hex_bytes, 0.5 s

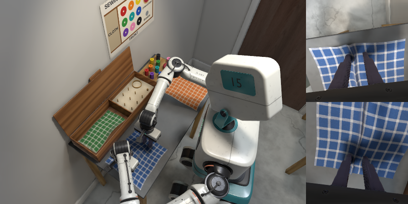R -16 1094 506, 0 100 0, -83 0 55, 27. L -118 1094 363, 0 100 0, -83 0 55, 30. Base. Camera 1107, 1 81 58, 100 -1 0

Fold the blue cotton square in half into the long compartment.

8037FA7FA80B7EA806D4E7FC7FD8007FE804809CEB800800800
